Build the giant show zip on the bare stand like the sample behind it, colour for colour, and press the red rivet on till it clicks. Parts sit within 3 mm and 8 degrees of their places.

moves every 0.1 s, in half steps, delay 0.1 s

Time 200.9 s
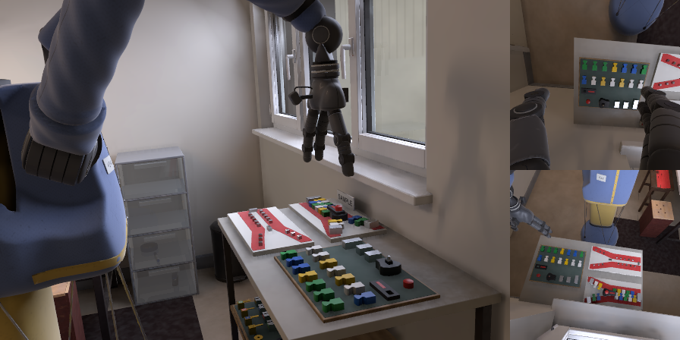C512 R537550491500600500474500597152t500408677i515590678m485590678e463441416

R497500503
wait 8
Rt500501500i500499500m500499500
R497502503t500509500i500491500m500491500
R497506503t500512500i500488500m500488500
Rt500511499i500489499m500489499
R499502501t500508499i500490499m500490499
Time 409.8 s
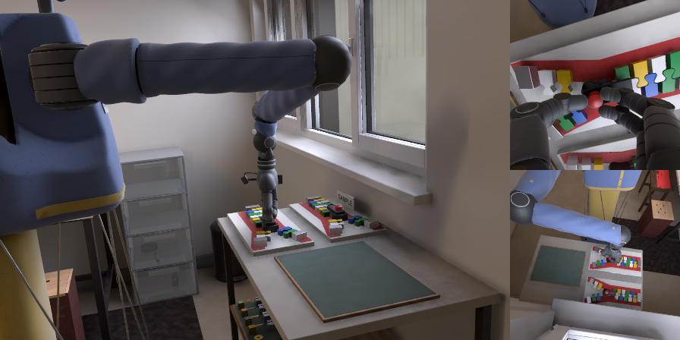C512 R504620603498600501508499600018t500477658i515518660m485517660e536496511

R497466500t500485510i500523513m500523513
R499446501t500484517i500516515m500516515e502446466
R496428502t500490513e496408477
R496416502i500505506m500505506e495412470
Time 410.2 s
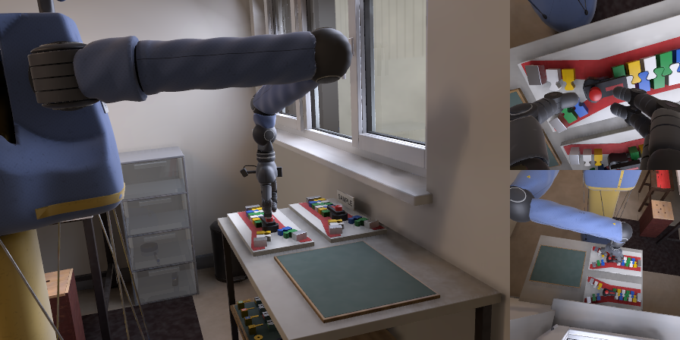C512 R504613603499600502508499600059t500459668i515541671m485540671e536489511

R497416500t500497502e494430459
R499426501t500499500e493432461
R499444501e490432466
R499462501e492450468
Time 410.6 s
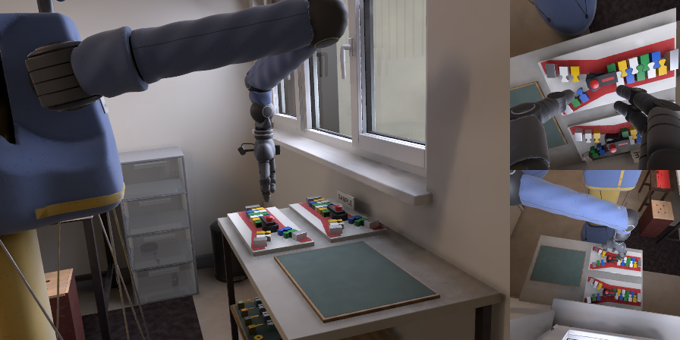C512 R503595603499600502508498600071t500453676i515546677m485545677e534470510

R497478503
R499490501
hold
hold
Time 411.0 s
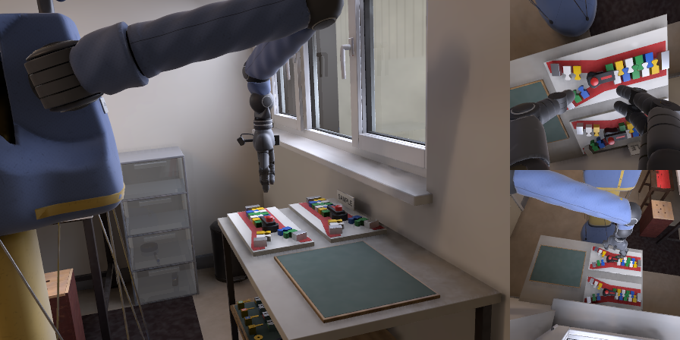C512 R503588604498600501508499600070t500453675i515546677m485546677e533463511

hold
hold
hold
hold
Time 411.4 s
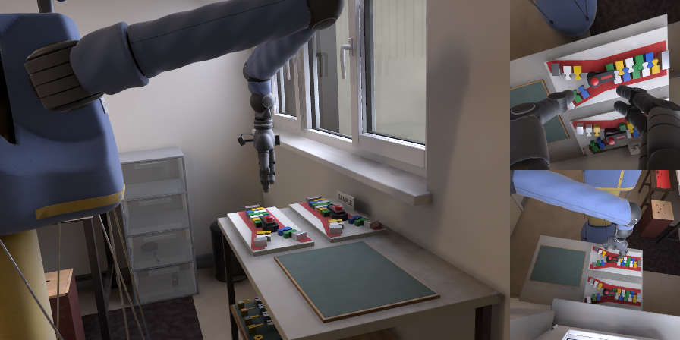C512 R503589603498600501508499600070t500453675i515546677m485546677e533463511

hold
hold
hold
hold
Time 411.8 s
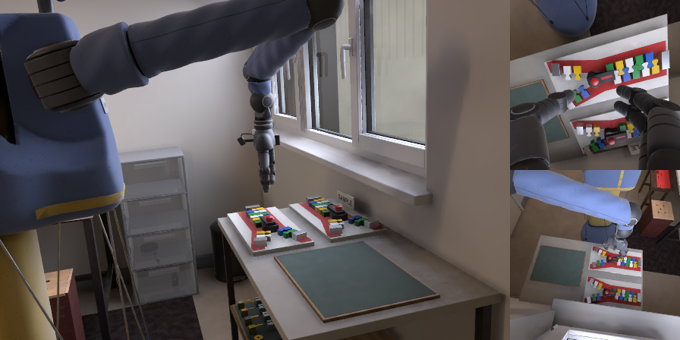C512 R503589603498600501508499600070t500453675i515546677m485546677e533463511

done
